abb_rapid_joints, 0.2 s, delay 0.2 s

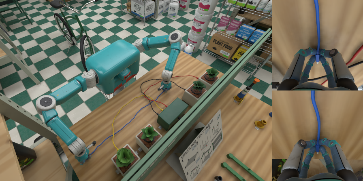R joints 103 102 -119 94 99 -69 55, 391 -614 835, -1 -15 -99, 67 -74 10, 15, tips 0 -12 123, 13 0 123, 0 15 123, -14 0 124. L joints 111 52 -108 109 102 -69 114, 440 195 834, 1 14 -99, -75 -65 -10, 15, tips 0 13 123, 13 0 123, 0 -15 123, -16 0 123. Torso joints 324. Base. Camera 770 -479 1791, -43 41 -80, 72 69 -3
T_ROB_R: MoveAbsJ [103.0,101.9,-118.7,93.5,98.6,-69.1,55.0], vmax, fine, tool0;
T_ROB_R: g_MoveTo 14.5;
T_ROB_R: Set_thumb [0.0,-12.4,123.1];
T_ROB_R: Set_index [13.1,0.0,123.2];
T_ROB_R: Set_middle [0.0,15.5,123.5];
T_ROB_R: Set_ring [-14.2,0.0,123.5];
T_ROB_L: MoveAbsJ [111.3,52.2,-108.1,109.5,102.4,-69.1,113.6], vmax, fine, tool0;
T_ROB_L: g_MoveTo 15.2;
T_ROB_L: Set_thumb [0.0,13.1,122.8];
T_ROB_L: Set_index [13.0,0.0,122.8];
T_ROB_L: Set_middle [0.0,-15.4,123.3];
T_ROB_L: Set_ring [-15.7,0.0,123.3];
Set_torso [324.4];
Set_base [0.0,0.0,0.0];

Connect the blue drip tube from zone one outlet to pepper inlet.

T_ROB_R: MoveAbsJ [105.4,103.3,-116.7,93.4,98.7,-73.7,54.1], vmax, fine, tool0;
T_ROB_R: g_MoveTo 0.0;
T_ROB_R: Set_thumb [0.0,-6.3,120.1];
T_ROB_R: Set_index [2.6,0.0,117.7];
T_ROB_R: Set_middle [0.0,2.5,117.3];
T_ROB_R: Set_ring [-1.7,0.0,117.4];
T_ROB_L: MoveAbsJ [114.4,53.4,-107.9,109.5,105.6,-70.8,111.9], vmax, fine, tool0;
T_ROB_L: g_MoveTo 0.2;
T_ROB_L: Set_thumb [0.0,6.9,120.0];
T_ROB_L: Set_index [3.8,0.0,118.2];
T_ROB_L: Set_middle [0.0,-5.4,118.8];
T_ROB_L: Set_ring [-5.5,0.0,118.8];
Set_base [-0.1,0.0,0.0];
